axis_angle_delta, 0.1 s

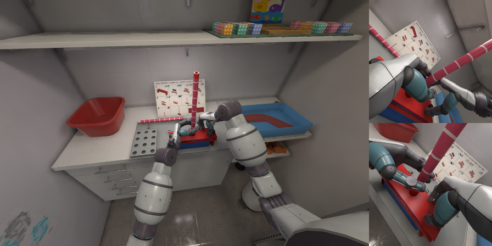R 641 -216 991, 0 0 -100, 92 40 0, 42, tips 21 26 153, 30 88 154, 6 89 154. L 631 -144 1055, 30 -95 0, -95 -30 0, 31, tips 22 -33 153, 30 -84 154, 6 -84 154. Base. Head -8 42. Camera 112 -11 1552, 74 -10 -67, -14 -99 0

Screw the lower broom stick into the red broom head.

right position: 0.0 -0.1 -1.6; rotation: -0.80 0.59 -0.09 0.4; gripper: 4.1; thumb: 0.1 0.2 0.0; index: 0.0 0.1 0.0; middle: 0.0 0.0 0.0
left position: 2.5 1.0 -0.2; rotation: 0.35 0.89 -0.30 0.2; gripper: 2.8; index: -0.1 0.3 -0.1; middle: 0.0 0.2 0.0
base: 0.0 0.0 0.0
